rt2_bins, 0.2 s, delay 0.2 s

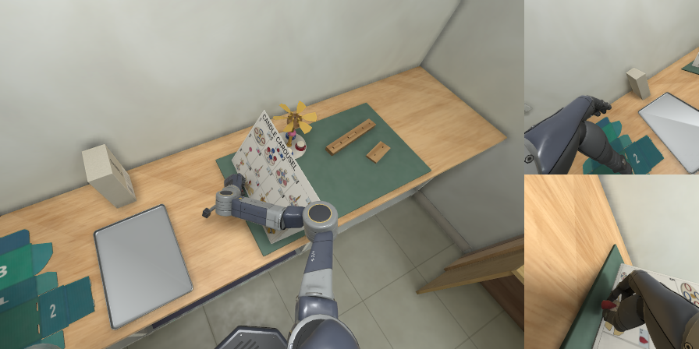R 595 -425 37, -15 -48 -87, 96 -30 0, 3, tips 15 33 124, 16 58 125, 6 44 65, -10 41 58, -21 40 53. L 602 289 418, 2 -23 -97, -93 35 -10, 96, tips 15 12 123, 21 -106 124, 4 -106 125, -13 -107 122, -28 -104 102. Base. Camera 199 -142 981, 36 -36 -86, -66 -75 4

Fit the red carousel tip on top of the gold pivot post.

0 128 121 160 128 128 137 255 128 128 128 128 128 128 128 129 128 128 128 128 128 128 128 128 128 128 128 128 128 0 128 128 128 128 128 128 128 128 128 128 128 128 128 128 128 128 128 128
